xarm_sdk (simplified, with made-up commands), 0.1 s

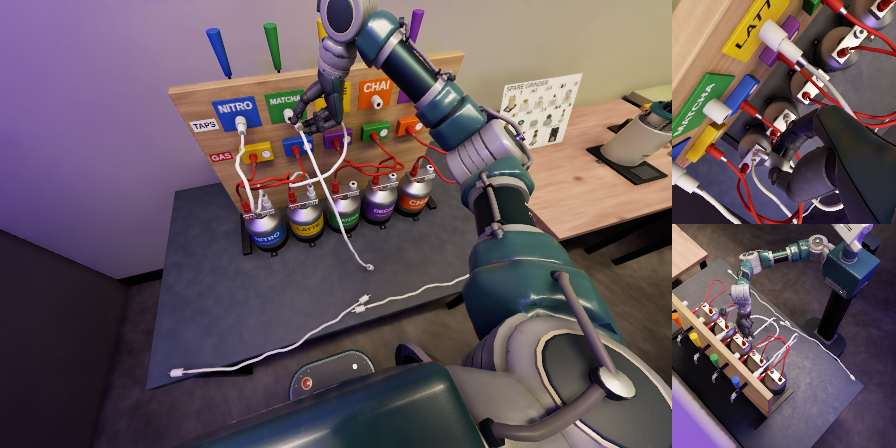R 600 -78 424, 9 80 -59, 13 -60 -79, 12, tips 16 33 124, 24 60 125, 8 60 125, -10 43 56, -22 42 51. Base. Head -16 56. Camera 122 -24 721, 53 -15 -83, -28 -96 0
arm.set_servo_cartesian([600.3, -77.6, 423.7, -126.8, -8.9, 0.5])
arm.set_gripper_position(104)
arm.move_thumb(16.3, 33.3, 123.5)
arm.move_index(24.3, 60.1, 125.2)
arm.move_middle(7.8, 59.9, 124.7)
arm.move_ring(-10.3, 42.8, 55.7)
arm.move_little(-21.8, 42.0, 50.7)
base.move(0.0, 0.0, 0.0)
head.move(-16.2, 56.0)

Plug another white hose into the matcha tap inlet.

arm.set_servo_cartesian([625.7, -69.0, 400.4, -128.9, -6.7, -3.3])
arm.set_gripper_position(0)
arm.move_thumb(19.3, 55.8, 115.5)
arm.move_index(22.2, 49.6, 121.7)
arm.move_middle(5.0, 47.4, 118.7)
arm.move_ring(-10.5, 42.7, 56.0)
arm.move_little(-21.2, 41.5, 50.9)
